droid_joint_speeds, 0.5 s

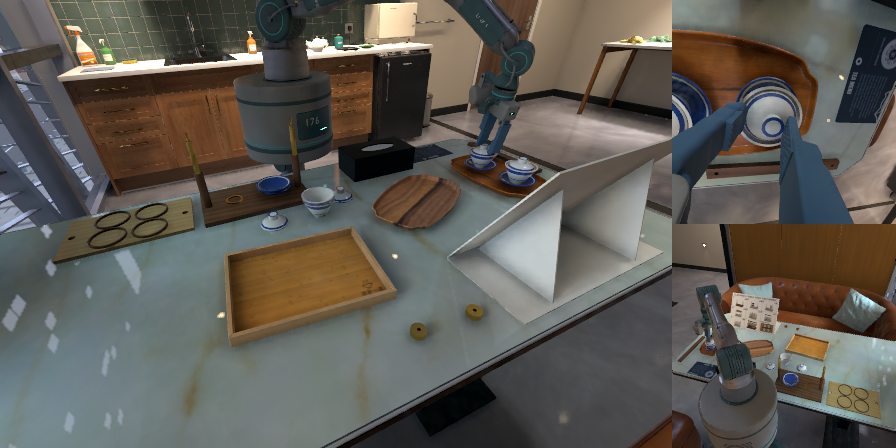R joints -23 68 63 11 56 -44, 630 301 832, -18 10 -98, -85 49 21, 45. Torso joints 255. Base. Camera 988 -703 1187, -60 57 -56, 71 71 -3

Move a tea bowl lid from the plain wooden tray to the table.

[0.00, 0.01, -0.01, 0.00, 0.00, 0.00, 0.94, 0.000, 0.000, 0.000, 0.000]
